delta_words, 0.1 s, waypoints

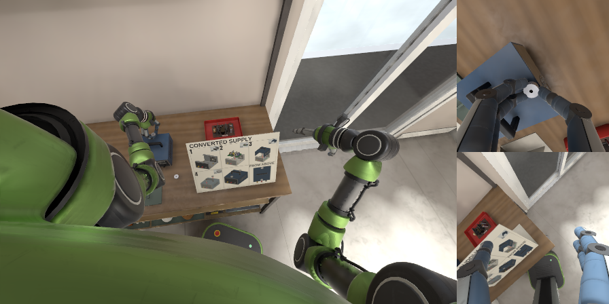R 314 585 344, 9 91 42, 86 14 -49, 126, tips 0 -75 146, 12 74 147, -12 74 147. L -408 854 547, -5 100 -7, 53 9 85, 13, tips 0 15 144, 12 -16 146, -12 -14 146. Base. Camera 1824, 0 89 46, 100 0 0

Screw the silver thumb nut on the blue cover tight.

R left 1i500500500m500500500 L right 0 cw 65 tipright 1 close 13t500481492i500515495m500513495 B500500500
